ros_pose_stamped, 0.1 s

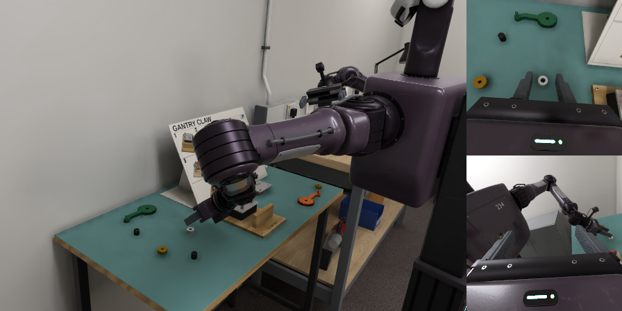R 361 -92 378, -43 90 -7, 87 39 -31, 110. L 475 306 54, 72 13 -68, 18 -98 0, 41. Base. Camera -265 914 604, 66 -67 -35, -69 -72 6
right_pose: {position: {x: 0.3610, y: -0.0924, z: 0.3780}, orientation: {x: -0.483, y: -0.549, z: -0.267, w: 0.628}}
right_gripper: {position: 0.1100}
left_pose: {position: {x: 0.4748, y: 0.3062, z: 0.0538}, orientation: {x: -0.913, y: -0.082, z: -0.398, w: 0.034}}
left_gripper: {position: 0.0407}
base: {forward: 0.0000, left: 0.0000, turn_left: 0.000}

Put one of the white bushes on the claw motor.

right_pose: {position: {x: 0.3612, y: -0.0924, z: 0.3779}, orientation: {x: -0.483, y: -0.549, z: -0.268, w: 0.627}}
left_pose: {position: {x: 0.4785, y: 0.3072, z: 0.0408}, orientation: {x: -0.913, y: -0.082, z: -0.398, w: 0.034}}
